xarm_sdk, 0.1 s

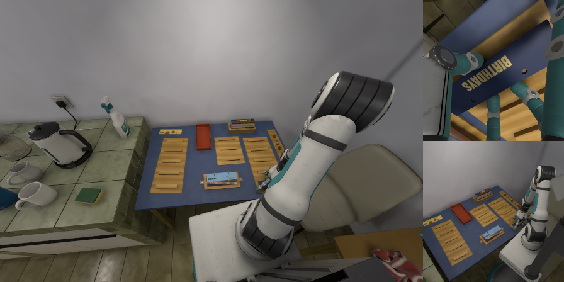R 285 -263 30, 0 0 -100, 99 -16 0, 48, tips 0 -33 147, 99 -33 140, 18 26 147, -19 26 146, -100 -32 140. Base. Camera 16 166 844, 62 -16 -77, -24 -97 0
arm.set_servo_cartesian([285.1, -263.4, 30.2, 179.8, 0.0, 80.8])
arm.set_gripper_position(260)
arm.move_thumb(0.0, -33.1, 146.8)
arm.move_index(99.4, -32.5, 140.2)
arm.move_middle(18.2, 25.6, 147.0)
arm.move_ring(-18.6, 26.1, 146.3)
arm.move_little(-99.9, -32.2, 140.0)
base.move(0.0, 0.0, 0.0)

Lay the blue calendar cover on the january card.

arm.set_servo_cartesian([286.4, -260.0, 62.2, 179.7, 0.0, 80.8])
arm.set_gripper_position(181)
arm.move_thumb(0.0, -26.5, 144.2)
arm.move_index(102.5, -33.5, 137.4)
arm.move_middle(16.1, 20.3, 145.2)
arm.move_ring(-16.7, 21.3, 144.8)
arm.move_little(-102.5, -33.1, 137.9)
